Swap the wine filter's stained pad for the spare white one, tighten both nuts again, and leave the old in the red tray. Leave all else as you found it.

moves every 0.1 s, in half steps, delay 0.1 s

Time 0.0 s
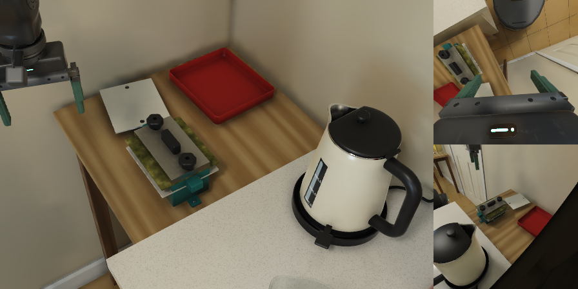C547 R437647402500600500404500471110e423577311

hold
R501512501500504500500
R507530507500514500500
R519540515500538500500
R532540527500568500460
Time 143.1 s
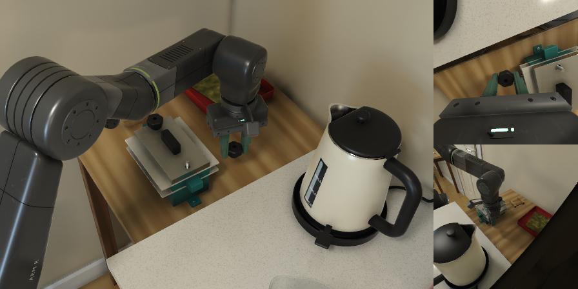C547 R519687421500600500414500449033e459599356

R462464479500392500500
R457470476500392500500
R454474473500394500500
R454478473500396500500
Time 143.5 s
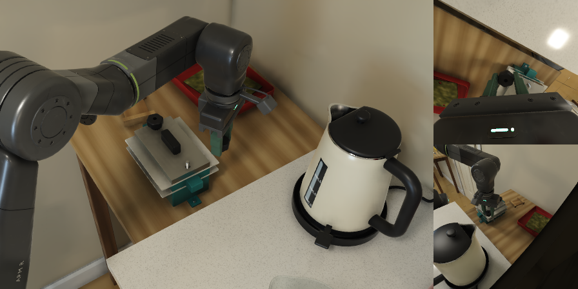C547 R511680417500600500478500402033e452593349

R455478475500396500500
R458480477500404500500
R462484479501418501500
R465496481501436501500
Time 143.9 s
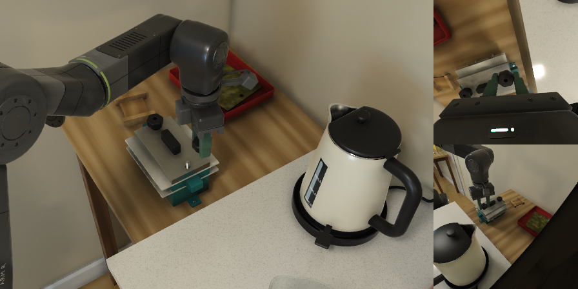C547 R502676412500600500549500413033e446588343

R471508484500452500500
R484518491500470500500
R494522495500486500500
R497516497
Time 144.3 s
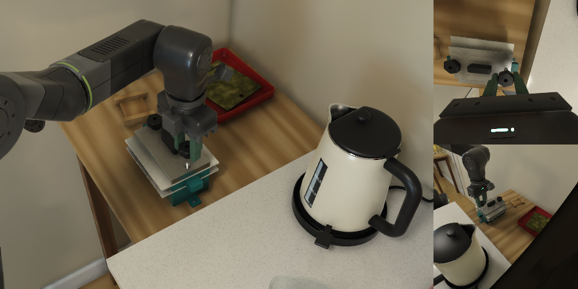C547 R497678410500600500574500433033e444587341

hold
R499498499
hold
hold
R499506499
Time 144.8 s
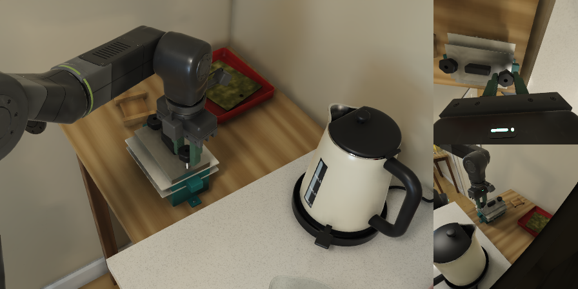C547 R497680410500600500574500433033e444587341

R499512499
R499514499
R499512499
hold
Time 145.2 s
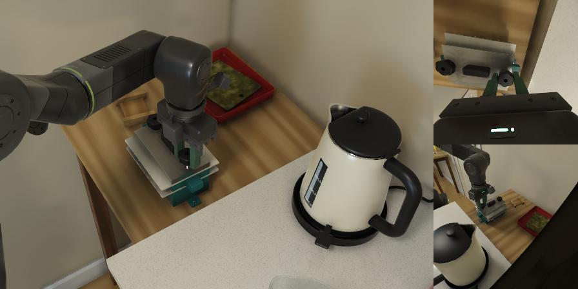C547 R497683410500600500574500433033e445587342

hold
R498498496
hold
R499500499
R499504499
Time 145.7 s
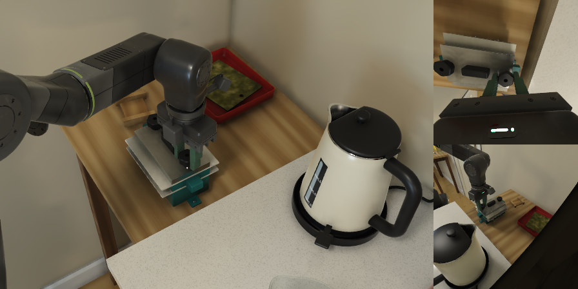C547 R497683410500600500574500433033e445587342

R499508499500508500500
R499506499500548500500
R498502496500592500500
R498502496500614500500
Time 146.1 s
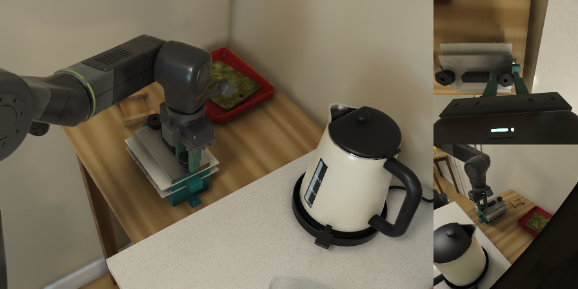C547 R497684410500600500547500412033e445588343

R497502497500618500500
R497502497500618500500
R497502497500618500500
R497502497500620500500
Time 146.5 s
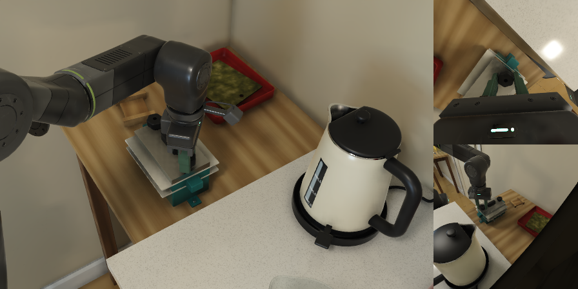C547 R497685410500600500462500408033e445588343

R497502497500620500500
R499502499500618500500
R499502499500618500500
R499502499500620500500
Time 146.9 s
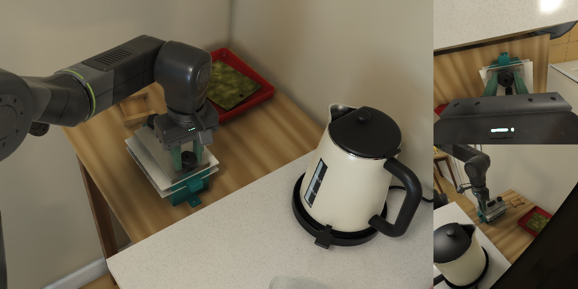C547 R497685410500600500404500471033e445588343

R499502499500620500500
R499502499500618500500
R499502499500618500500
R499502499500618500500
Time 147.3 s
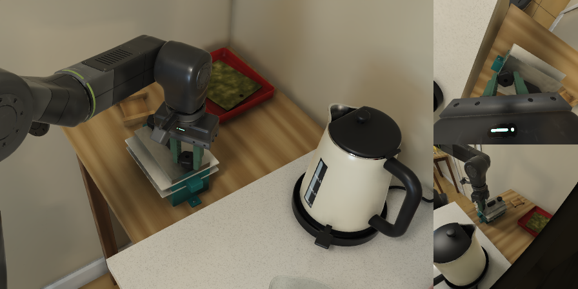C547 R497685410500600500417500556033e445588343

R499502499500618500500
R499502499500620500500
R500502497500620500500
R500502497500618500500
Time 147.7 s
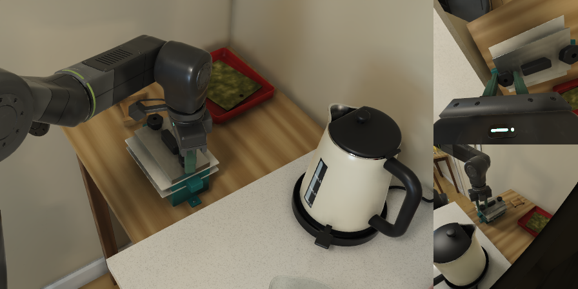C547 R497685410500600500491500600033e445588343

R500502497500618500500
R500502497500620500500
R500502497500620500500
R500500497500618500500
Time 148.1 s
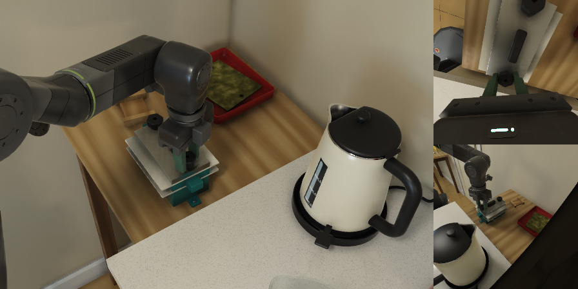C547 R497685410500600500572500570033e445588343

R500500497500618500500
R498500496500618500500
R498498496500610500510
R498498496500570500500
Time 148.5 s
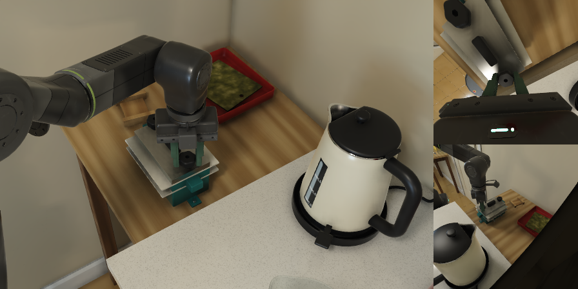C547 R497685410500600500600500491033e445588343

R498498496500526500500
hold
hold
R499498499
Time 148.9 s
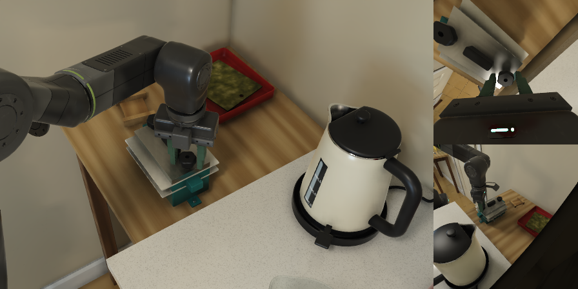C547 R497685409500600500598500480043e445588343

R499498499500492500500
R499498499500452500500
R499498499500408500500
R499500499500386500500
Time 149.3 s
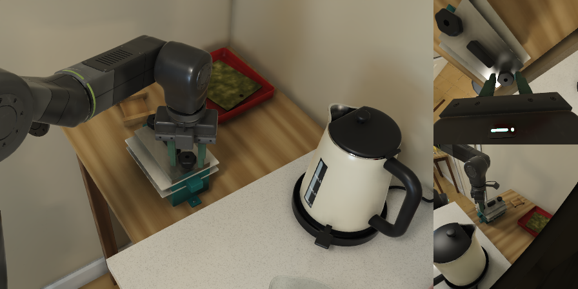C547 R497685409500600500599500515043e445588343

R499500499500382500500
R499498499500382500500
R499498499500384500500
R499498499500384500500
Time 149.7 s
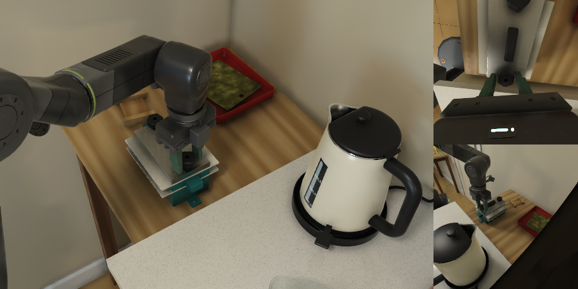C547 R497685410500600500551500586043e445588343

R499498499500382500500
R499498499500382500500
R500498497500382500500
R500498497500382500500
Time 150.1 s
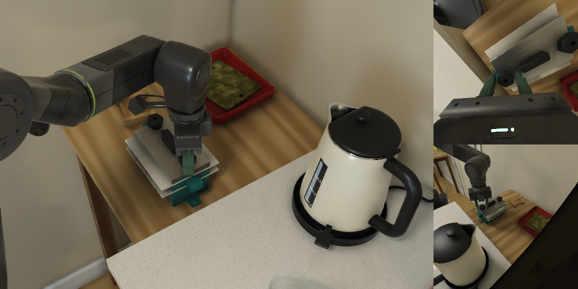C547 R497685410500600500465500594043e445588343

R499498499500382500500
R499500499500384500500
R497500497500384500500
R497498497500382500500
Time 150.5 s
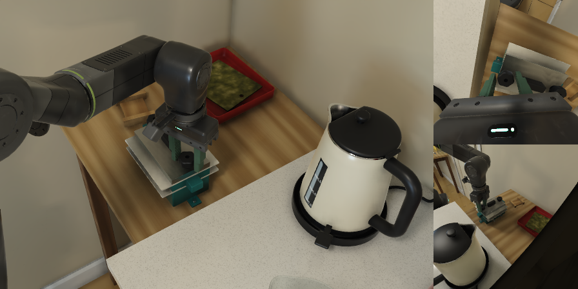C547 R497685410500600500405500533043e445588343

R499498499500382500500
R499498499500382500500
R499498499500382500500
R499498499500382500500
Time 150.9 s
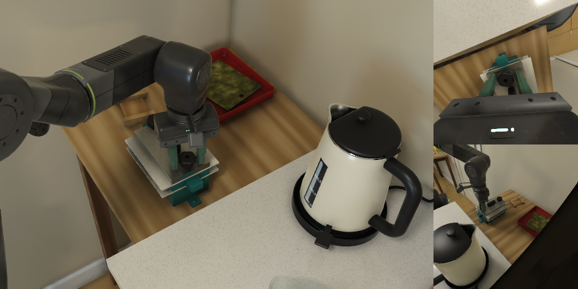C547 R497685410500600500415500447043e445588343

R500500497500384500500
R500500497500384500500
R499498499500382500500
R499498499500382500500
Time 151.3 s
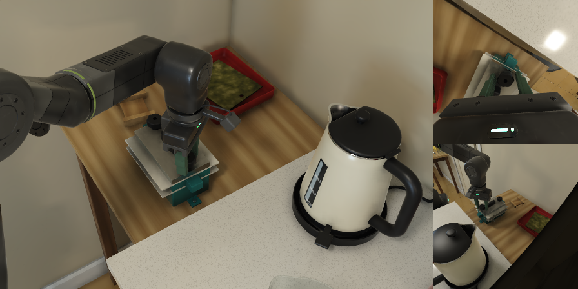C547 R497685410500600500487500401043e445588343

R499498499500382500500
R499498499501382501500
R499498499501392501483
R498498496501432499500
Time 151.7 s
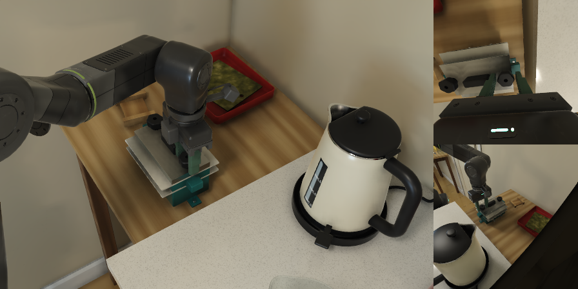C547 R497685410500600500567500426043e445588343

hold
R499498499500496500500
hold
hold
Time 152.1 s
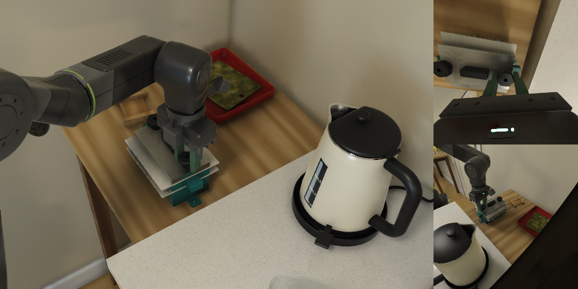C547 R497685410500600500575500434033e445588343

R499498499500502500492
hold
R499498499500500500500
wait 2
R499498499500550500500
R499498499500598500500
